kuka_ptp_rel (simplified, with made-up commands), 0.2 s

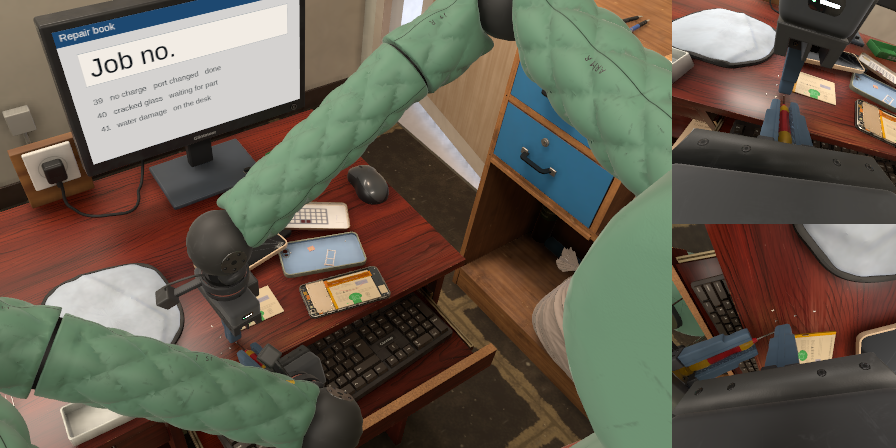R joints 97 19 -124 111 85 -58 -4, 626 34 23, 0 0 -100, 99 10 0, 0. L joints 82 19 -131 129 3 -109 -48, 573 29 26, 91 9 -41, 10 -99 0, 13. Torso joints 656. Base. Camera 95 211 824, 58 -40 -71, -53 -85 4

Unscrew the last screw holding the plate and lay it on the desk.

L: PTP_REL {A1 -0.32, A2 -0.20, A3 -0.08, A4 -0.28, A5 -0.16, A6 -0.06, A7 0.09}
L: GRIP(0.0)
